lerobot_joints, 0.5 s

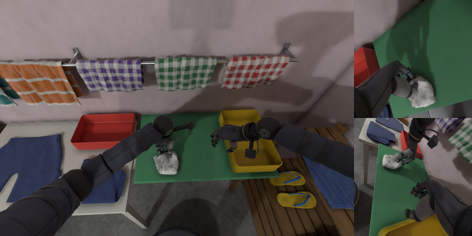R joints 43 58 -68 107 71 -43 -16, 469 -190 933, 0 0 -100, 53 85 0, 44, tips 15 18 124, 21 76 126, 4 77 125, -13 77 121, -27 79 109. L joints 35 13 -56 86 28 -92 62, 470 33 866, -46 -9 -88, -87 -17 47, 3, tips 17 -41 122, 21 -59 125, 4 -58 125, -13 -53 121, -28 -54 109. Torso joints 827. Base. Head 0 50. Camera 127 0 1534, 64 0 -77, 0 -100 0
{"right_j1.pos": 43.4, "right_j2.pos": 58.1, "right_j3.pos": -67.9, "right_j4.pos": 107.2, "right_j5.pos": 71.5, "right_j6.pos": -43.0, "right_j7.pos": -15.6, "right_grip.pos": 46, "right_thumb_x.pos": 14.6, "right_thumb_y.pos": 17.7, "right_thumb_z.pos": 124.4, "right_index_x.pos": 21.2, "right_index_y.pos": 76.2, "right_index_z.pos": 125.8, "right_middle_x.pos": 3.8, "right_middle_y.pos": 77.0, "right_middle_z.pos": 125.0, "right_ring_x.pos": -12.7, "right_ring_y.pos": 77.0, "right_ring_z.pos": 121.4, "right_little_x.pos": -27.3, "right_little_y.pos": 78.6, "right_little_z.pos": 109.0, "left_j1.pos": 35.3, "left_j2.pos": 13.3, "left_j3.pos": -55.6, "left_j4.pos": 85.8, "left_j5.pos": 27.9, "left_j6.pos": -92.4, "left_j7.pos": 62.3, "left_grip.pos": 3, "left_thumb_x.pos": 16.7, "left_thumb_y.pos": -40.7, "left_thumb_z.pos": 122.5, "left_index_x.pos": 20.7, "left_index_y.pos": -58.8, "left_index_z.pos": 125.4, "left_middle_x.pos": 3.8, "left_middle_y.pos": -57.8, "left_middle_z.pos": 124.8, "left_ring_x.pos": -12.9, "left_ring_y.pos": -52.5, "left_ring_z.pos": 121.3, "left_little_x.pos": -27.7, "left_little_y.pos": -54.4, "left_little_z.pos": 109.3, "t1.pos": 827.2, "forward.pos": 0.0, "left.pos": 0.0, "turn_left.pos": 0.0, "pan.pos": 0.0, "tilt.pos": 50.1}

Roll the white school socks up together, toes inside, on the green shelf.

{"right_j1.pos": 43.4, "right_j2.pos": 58.2, "right_j3.pos": -67.9, "right_j4.pos": 107.1, "right_j5.pos": 71.5, "right_j6.pos": -43.0, "right_j7.pos": -15.6, "right_grip.pos": 46, "right_thumb_x.pos": 14.7, "right_thumb_y.pos": 17.7, "right_thumb_z.pos": 124.4, "right_index_x.pos": 21.1, "right_index_y.pos": 75.6, "right_index_z.pos": 125.8, "right_middle_x.pos": 3.8, "right_middle_y.pos": 77.1, "right_middle_z.pos": 124.9, "right_ring_x.pos": -12.6, "right_ring_y.pos": 76.6, "right_ring_z.pos": 121.4, "right_little_x.pos": -27.0, "right_little_y.pos": 78.1, "right_little_z.pos": 109.0, "left_j1.pos": 35.8, "left_j2.pos": 13.9, "left_j3.pos": -56.3, "left_j4.pos": 89.8, "left_j5.pos": 24.9, "left_j6.pos": -93.8, "left_j7.pos": 64.2, "left_grip.pos": 0, "left_thumb_x.pos": 16.8, "left_thumb_y.pos": -54.1, "left_thumb_z.pos": 117.2, "left_index_x.pos": 20.2, "left_index_y.pos": -47.4, "left_index_z.pos": 121.4, "left_middle_x.pos": 4.7, "left_middle_y.pos": -53.7, "left_middle_z.pos": 122.8, "left_ring_x.pos": -12.8, "left_ring_y.pos": -53.1, "left_ring_z.pos": 121.2, "left_little_x.pos": -27.7, "left_little_y.pos": -54.3, "left_little_z.pos": 109.3, "t1.pos": 827.2, "forward.pos": -0.1, "left.pos": 0.0, "turn_left.pos": 0.0, "pan.pos": 0.1, "tilt.pos": 50.1}
